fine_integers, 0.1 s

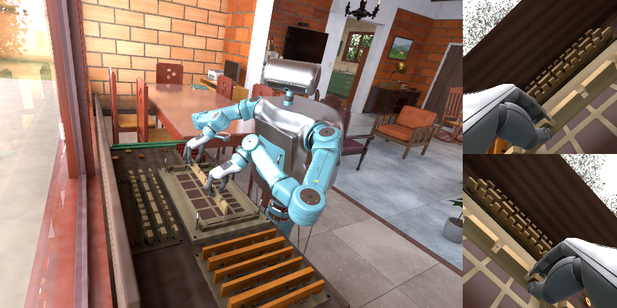R 472 -125 80, 8 -2 -100, 100 -1 8, 5, tips 15 36 124, 24 56 126, 7 56 125. L 471 119 75, 8 -3 -100, -100 0 -8, 5, tips 15 -36 124, 24 -57 126, 7 -57 125. Base. Camera 849 825 586, -47 -79 -40, -88 46 13
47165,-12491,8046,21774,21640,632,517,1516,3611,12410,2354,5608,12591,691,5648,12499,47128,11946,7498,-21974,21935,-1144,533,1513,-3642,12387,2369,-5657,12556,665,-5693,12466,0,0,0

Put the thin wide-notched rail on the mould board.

47120,-12437,7803,21782,21667,545,0,1612,4905,11984,2240,4881,12318,623,5129,12242,47150,12042,7253,-21982,21946,-1111,0,1601,-4830,11969,2221,-4961,12331,619,-5253,12254,-5,-18,0
